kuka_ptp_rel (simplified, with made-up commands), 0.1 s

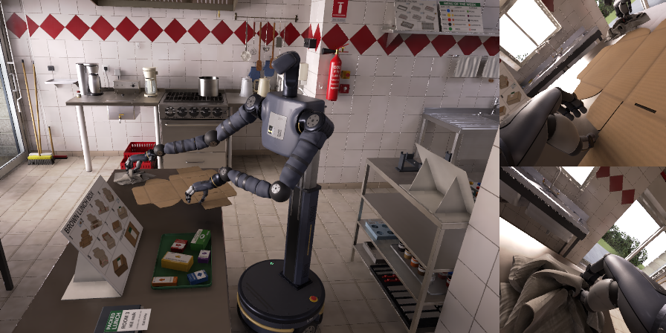R joints 33 37 3 37 19 -17 11, 638 -674 911, 35 -24 -91, 75 -51 42, 0, tips 16 44 122, 21 59 126, 4 59 125, -12 53 122, -28 55 110. L joints 37 4 -79 86 -7 -54 57, 479 -172 903, 26 -17 -95, -79 53 -31, 39, tips 16 -22 124, 21 -75 125, 4 -76 125, -12 -76 122, -27 -78 109. Torso joints 830. Base. Camera 1192 1248 1740, -55 -74 -38, -81 58 3

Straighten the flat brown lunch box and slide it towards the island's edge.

L: PTP_REL {A1 -0.07, A2 0.05, A3 -0.01, A4 0.14, A5 -0.07, A6 -0.08, A7 0.01}
L: GRIP(44.6)
L: SET_thumb({thumb_x -0.2, thumb_y 1.2, thumb_z -0.7})
